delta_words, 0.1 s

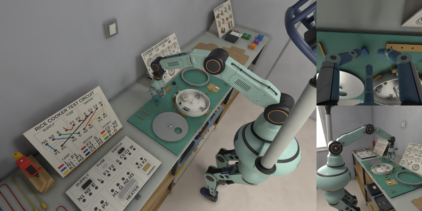R 26 894 913, 1 100 0, 91 -1 42, 41, tips 0 -28 146, 25 15 146, -25 14 146. Base. Camera 967, 3 74 67, 100 -4 0

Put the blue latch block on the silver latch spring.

R down 3 tipaway 0 open 1t500499500i501501500m500500500 B500500500
